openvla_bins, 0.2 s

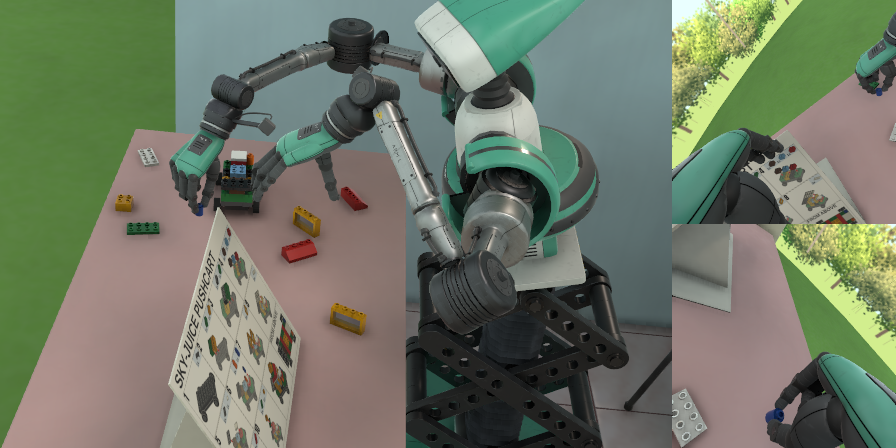R -260 -37 2042, -9 83 56, -59 41 -70, 5, tips 15 31 124, 16 57 126, 6 44 66, -10 42 59, -22 41 54. L -62 -53 1713, -8 82 57, 100 10 0, 96, tips 15 12 123, 21 -106 124, 4 -106 125, -12 -107 122, -28 -104 102. Base. Camera 1251, 8 -82 -57

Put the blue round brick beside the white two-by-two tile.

133 104 153 129 111 116 0 128 128 128 128 128 128 128 128 128 128 128 128 128 128 128 128 128 128 128 128 128 255 128 128 128 128 128 128 128 128 128 128 128 128 128 128 128 128 128 128
